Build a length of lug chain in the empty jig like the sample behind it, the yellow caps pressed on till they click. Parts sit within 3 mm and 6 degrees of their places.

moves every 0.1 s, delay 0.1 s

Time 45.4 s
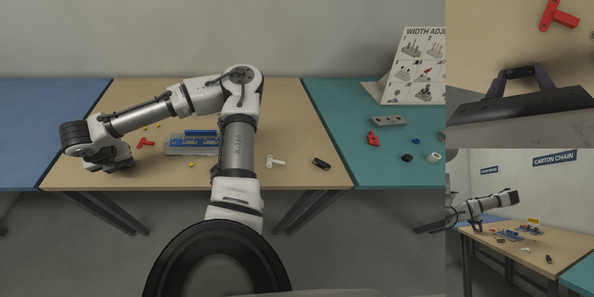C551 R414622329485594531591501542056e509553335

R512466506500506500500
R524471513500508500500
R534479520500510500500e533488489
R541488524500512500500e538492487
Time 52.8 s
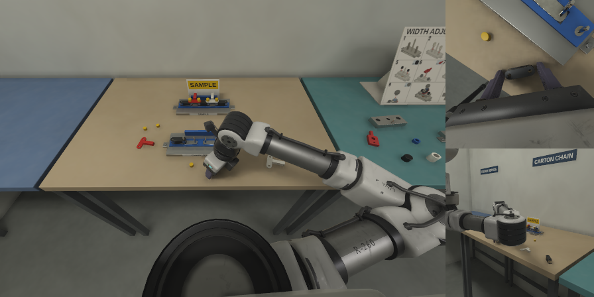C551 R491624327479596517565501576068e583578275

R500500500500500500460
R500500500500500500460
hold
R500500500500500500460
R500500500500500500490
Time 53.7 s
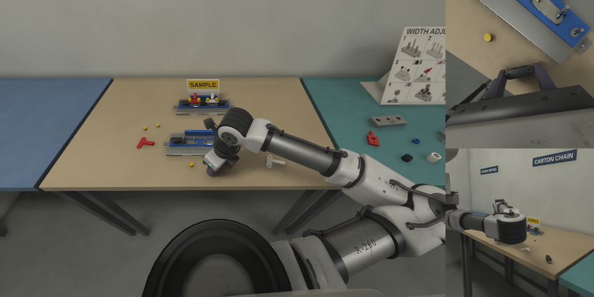C551 R492619328479596518567501574056e583575275

R501469513500520500500e496474511
R503475522500525500500e493470514
R505483530500528500500
R505491535500529500500
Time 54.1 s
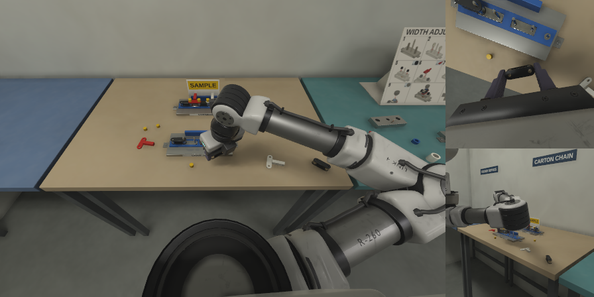C551 R493608336487596524589501546056e581564281

R506497536500528499500
R506500534501527499500
R505502529501522499500e490489517
R504505522501515500500e491494513
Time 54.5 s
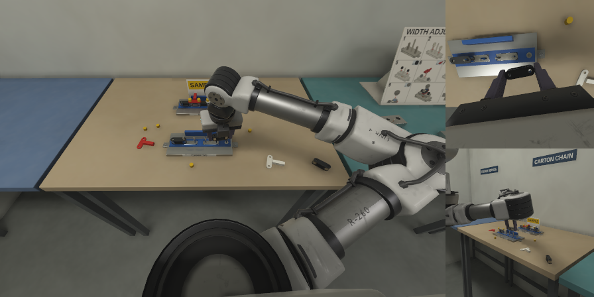C551 R495608351497596527600500509056e575558291

R502508514500508500500e496500508
R501510506e499502503
R500509501e500503501
hold
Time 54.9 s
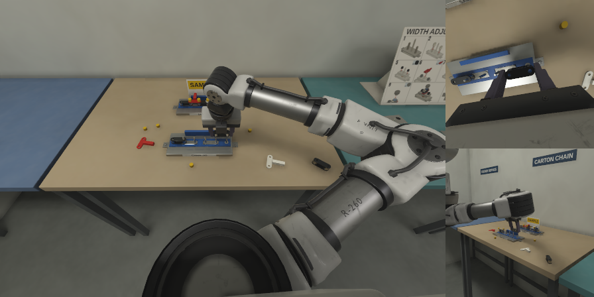C551 R495612355499596527600501502056e574559293

hold
hold
R500501500
R500502501
R499503501
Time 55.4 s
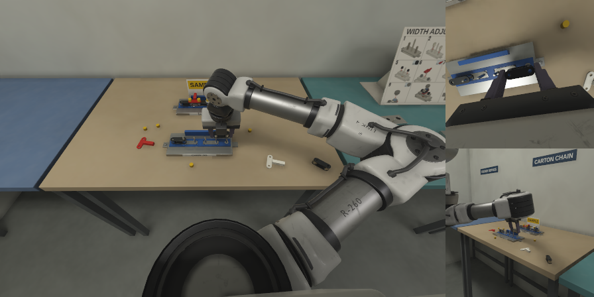C551 R495612355499596527600501502056e574559293

R499504501
R500505500
R500505500
R500505500
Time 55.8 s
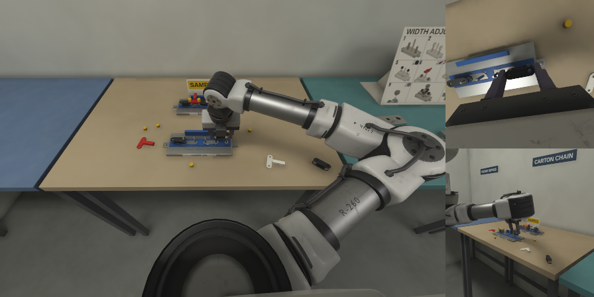C551 R495614355499596527600501502056e574560293

R500505500
R500505500
R500505500
R500504500
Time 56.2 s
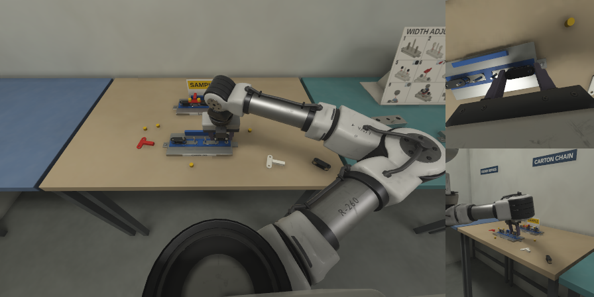C551 R495617355499596526600501502056e574561294

R500505500
R500505500
R500505500
R500505500
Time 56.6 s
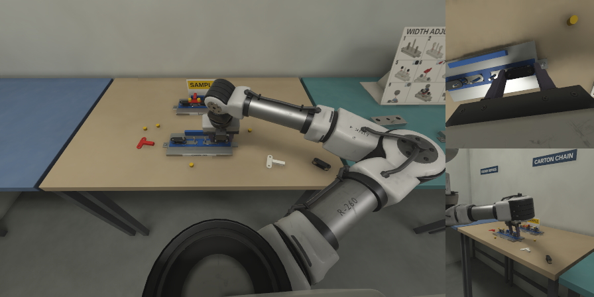C551 R495619355499596527600501502056e574563294

R500505500
R500504500
hold
hold
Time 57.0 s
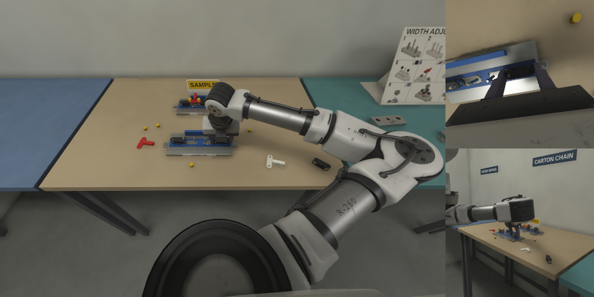C551 R495620355499596527600501502056e574564294

R501500500500500500512
hold
hold
hold
R500499500
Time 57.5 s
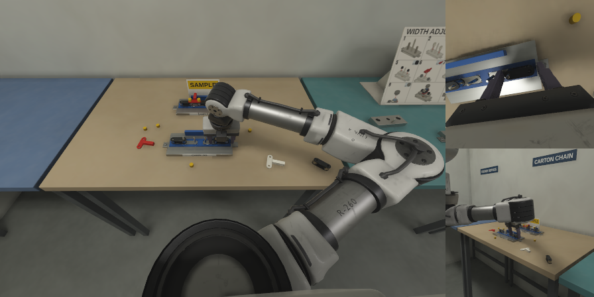C551 R495620355499596527600501502068e575564293

R499491500
R500481500
R502472499e499483496
R507468498500501500500
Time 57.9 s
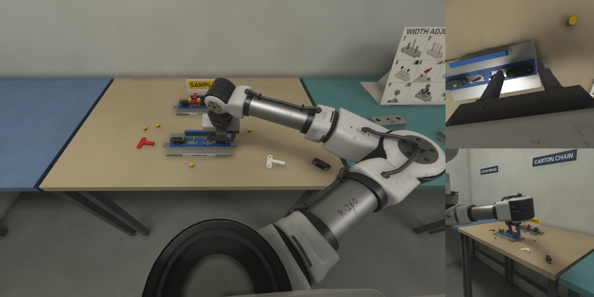C551 R495615355499596527600501502068e574560293

R521473494501504500500
R536483490501507500500
R546491487501510500500e518500458
R549496486501511500500e517502455
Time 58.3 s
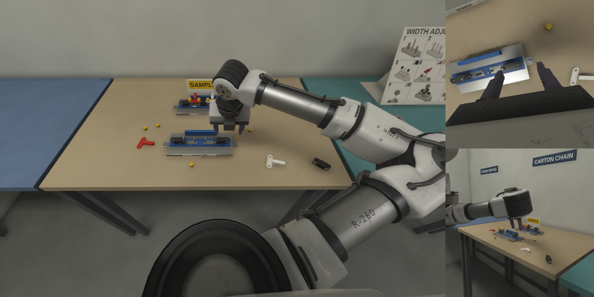C551 R507605352501596528600501494068e580557280

R550499486501511500500e515503453
R551500486500512500500
R551500485500512499500
R551500485501512499500
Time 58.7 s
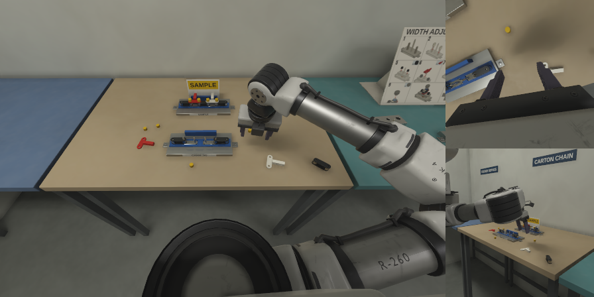C551 R528605346506596528597501477068e585560260

R551500485501512499500e504505458
R551500485501512499500e501503461
R551500485501512499500e500506463
R551501486501512499500e499507466
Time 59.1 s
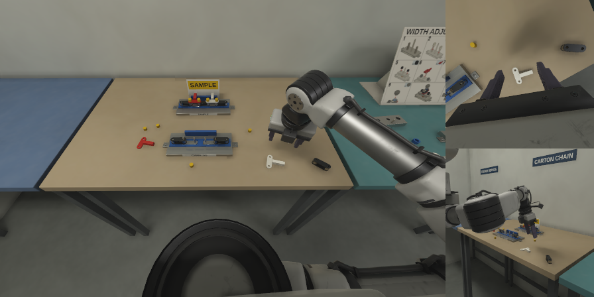C551 R550604340512595529592501460068e587563243

R551502486501512499500e497504470
R549505485501511499500e497507471
R544513487500510499500e498511477
R537520489500508499500e497510483
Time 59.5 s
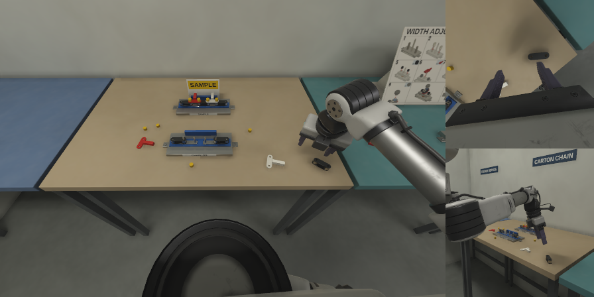C551 R572606334517594528584501445068e585567231

R522521494
R509517497
R502510500
R500504500
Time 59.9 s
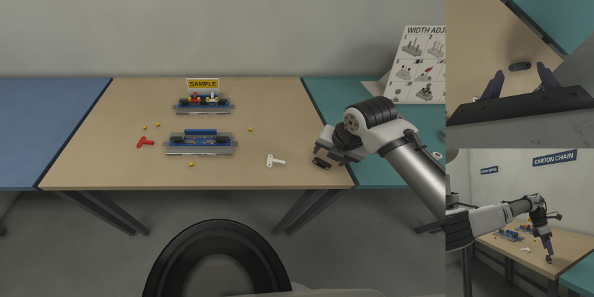C551 R580613332519594527581500441068e585569227

hold
hold
R501507503500502500500
R502514506500503500500
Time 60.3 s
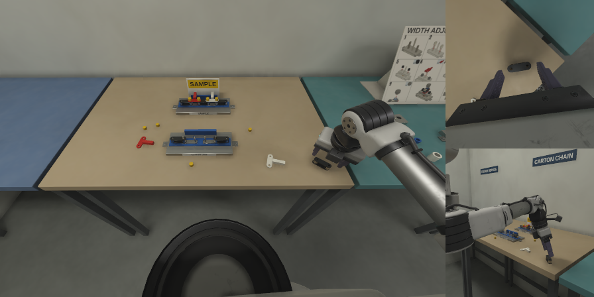C551 R580614332520594527580500440068e585570228

R501517505500502500500
R500516502
R499514499
R500511499
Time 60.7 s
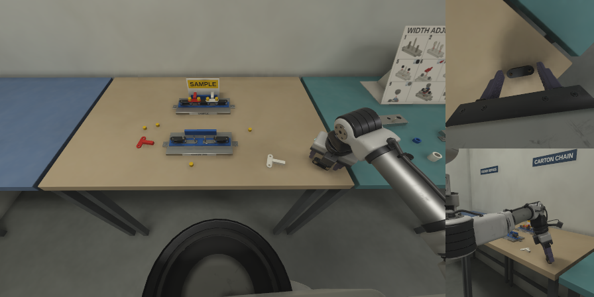C551 R580621333520594526579500439068e585573229

R500506500
hold
hold
hold
R500500500500501500460
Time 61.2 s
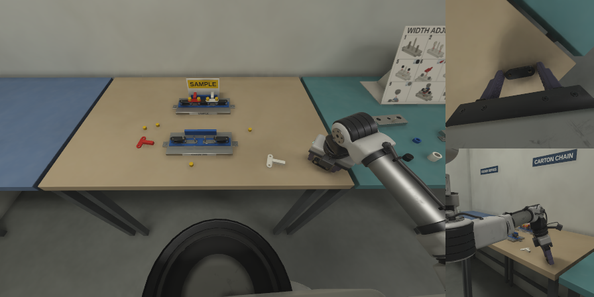C551 R580623333520594526579500439068e585574229

R500500500500501500460
R500500500500500500460
hold
hold
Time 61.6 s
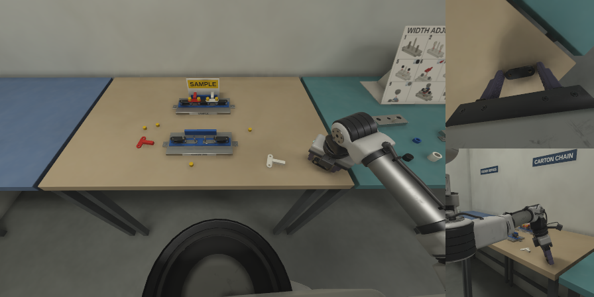C551 R580623333520594526579500438057e585574229

R500500500500500500460
R500500500500500500490
R500500500500500500490
R500495500500500500490
R500485500
R495474501500499500500e500484502
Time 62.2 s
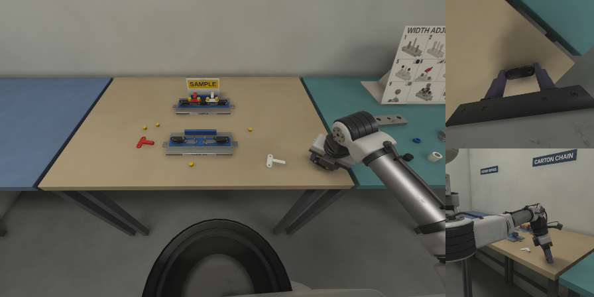C551 R580620333520594526579500438056e585573229

R486466503500498500500e500478507
R473467506500495500500
R459476510500492500500
R450488512500490500500
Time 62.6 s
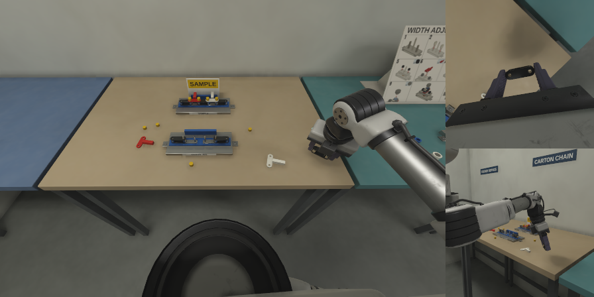C551 R569607336519594528583500444056e586565234

R447495512500489500500e503493525
R447498512500489501500e502492528
R446500512500489501500e501494533
R446501512500489501500e499495537
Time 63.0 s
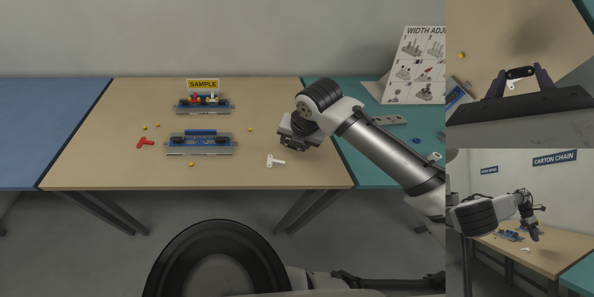C551 R546606340514594530591500458056e587562247

R446500512500489500500e498494539
R447499512501489500500e495492541
R446500512501489501500e492494544
R446500512500489501500e490494546
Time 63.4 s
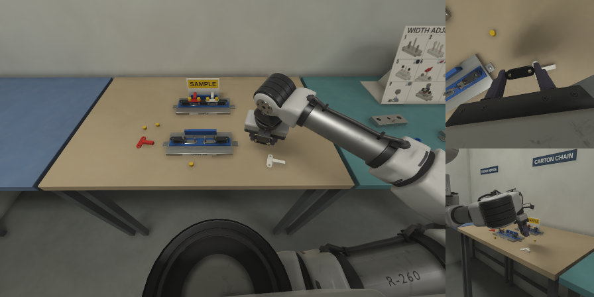C551 R523606345508594533596501473056e585559265

R446500512500489500500e486493548
R447500512500489500500e483494548
R447500512500489501500e480493546
R447499512500490501500e476495547
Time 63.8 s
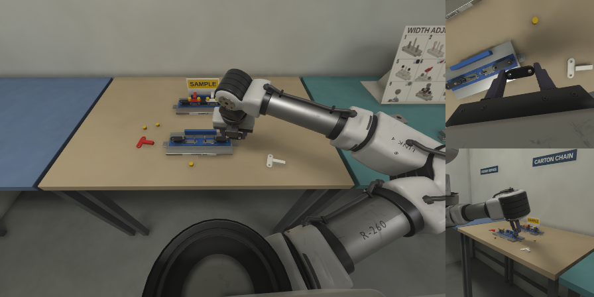C551 R500606350503594533599501490056e577556286

R446500511500490500500e474496546
R451502510501491500500e472496541
R459503509501495500500e474496534
R472505506e482499523
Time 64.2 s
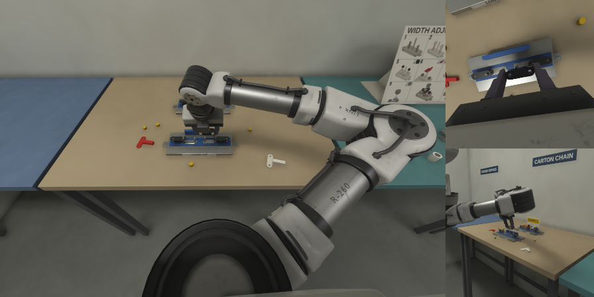C551 R479607354499594533600500502056e565554304

R487511503500499501500e491504511
R496511501
hold
hold
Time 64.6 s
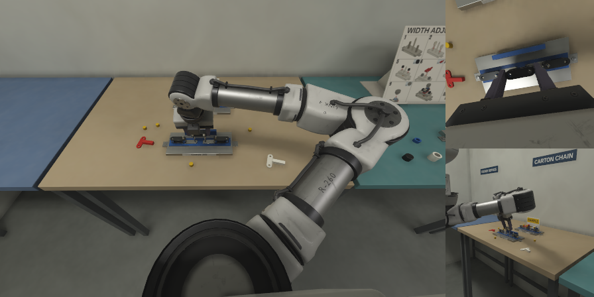C551 R476611355498594533600501503056e563555307

hold
R501501500
R501502500
R501503499500501500500
R501504499
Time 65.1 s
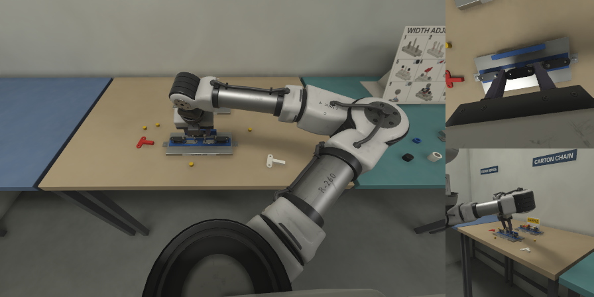C551 R476611355498594533600501502056e563556307

R500505500
R500505500
R500505500
R500505500
